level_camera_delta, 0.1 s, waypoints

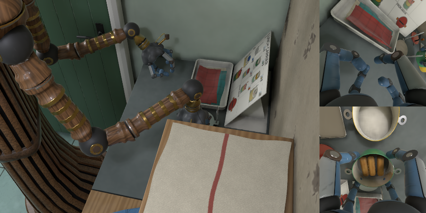R 65 1261 933, 1 100 0, -58 1 81, 110, tips 0 -65 178, 66 0 178, 0 65 178, -64 0 178. L -27 1249 1324, 62 74 -27, 65 -67 -36, 26, tips 0 19 171, 34 0 132, 0 -27 179, -34 0 132. Base. Camera 2155, -5 75 66, 100 6 0

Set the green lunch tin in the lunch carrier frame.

R509453519500500501485t500517497i472500494m500473494r526500494 L501500500500500500501t500501502i500500500m500500501r500500501 B500500500
